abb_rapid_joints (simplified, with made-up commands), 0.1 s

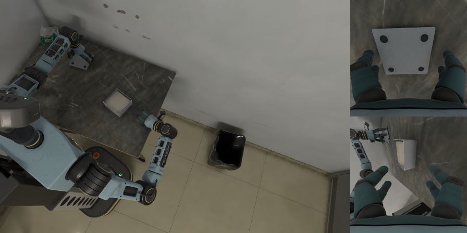R joints 10 35 -16 98 94 -78 105, 434 -118 858, 0 87 -50, 0 -50 -87, 80, tips 19 -48 131, 19 48 131, -19 48 131, -19 -48 131. L joints 39 31 -9 55 30 -94 97, 537 445 781, 0 0 -100, 31 -95 0, 112, tips 19 75 126, 19 -75 126, -19 -75 126, -19 75 126. Torso joints 685. Base. Camera 138 -459 2024, 33 15 -93, 59 -81 8
T_ROB_R: MoveAbsJ [10.2,35.3,-16.3,98.0,94.4,-78.2,105.3], v10, fine, tool0;
T_ROB_R: g_MoveTo 79.8;
T_ROB_R: Set_thumb [18.9,-48.1,131.0];
T_ROB_R: Set_index [18.6,47.9,131.1];
T_ROB_R: Set_middle [-18.6,47.9,130.8];
T_ROB_R: Set_ring [-18.6,-47.8,131.2];
T_ROB_L: MoveAbsJ [38.5,31.2,-8.8,55.2,30.0,-94.3,97.5], v10, fine, tool0;
T_ROB_L: g_MoveTo 111.7;
T_ROB_L: Set_thumb [18.8,74.9,126.1];
T_ROB_L: Set_index [18.6,-74.8,126.1];
T_ROB_L: Set_middle [-18.6,-74.7,126.1];
T_ROB_L: Set_ring [-18.6,74.7,125.7];
Set_torso [685.1];
Set_base [0.0,0.0,0.0];

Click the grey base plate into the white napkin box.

T_ROB_R: g_MoveTo 79.9;
T_ROB_R: Set_index [18.6,48.0,131.0];
T_ROB_R: Set_middle [-18.6,48.0,130.7];
T_ROB_R: Set_ring [-18.6,-47.8,131.1];
T_ROB_L: MoveAbsJ [38.0,31.2,-8.7,55.9,29.9,-93.9,97.9], v30, fine, tool0;
T_ROB_L: Set_index [18.6,-74.6,126.3];
T_ROB_L: Set_middle [-18.6,-75.3,126.2];
T_ROB_L: Set_ring [-18.6,75.2,126.4];
